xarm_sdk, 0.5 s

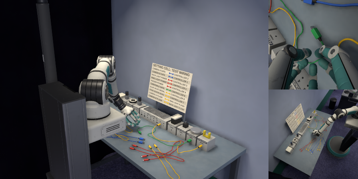R 578 334 883, 42 -49 -76, 34 87 -37, 23, tips 0 -20 146, 18 -6 146, 11 15 146, -12 15 147, -18 -6 147. Base. Camera -461 -951 1748, 58 74 -34, 78 -62 0
arm.set_servo_cartesian([577.9, 334.4, 883.0, -154.0, 31.9, 173.2])
arm.set_gripper_position(121)
arm.move_thumb(0.0, -19.5, 146.4)
arm.move_index(17.8, -5.9, 146.1)
arm.move_middle(11.3, 15.5, 146.3)
arm.move_ring(-11.6, 15.3, 146.5)
arm.move_little(-18.1, -5.9, 146.6)
base.move(0.0, 0.0, 0.0)

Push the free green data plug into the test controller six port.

arm.set_servo_cartesian([566.9, 297.7, 841.4, -153.9, 31.8, 170.9])
arm.set_gripper_position(132)
arm.move_thumb(0.0, -20.6, 146.4)
arm.move_index(19.0, -6.6, 146.1)
arm.move_middle(11.4, 15.8, 146.4)
arm.move_ring(-12.3, 15.9, 146.6)
arm.move_little(-19.4, -6.5, 146.7)
base.move(0.0, 0.1, 0.0)
